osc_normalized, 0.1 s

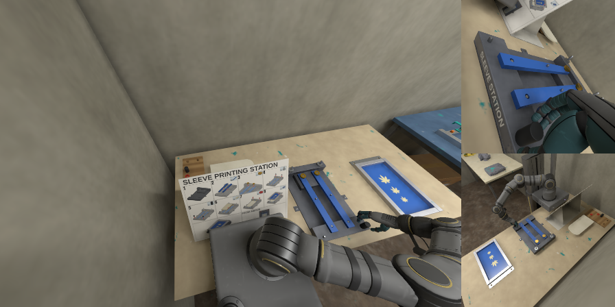R 66 -452 54, 0 0 -100, 87 49 0, 37, tips 12 14 104, 18 65 105, 3 63 105. Base. Camera 13 140 737, 62 -14 -77, -22 -98 0

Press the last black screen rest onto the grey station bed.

[0.001, 0.003, 0.009, 0.000, 0.000, 0.000, 0.11, 0.000, 0.000, 0.000, 0.000, 0.000, 0.000, 0.000, 0.000, 0.000, 0.000, 0.000, 0.000]
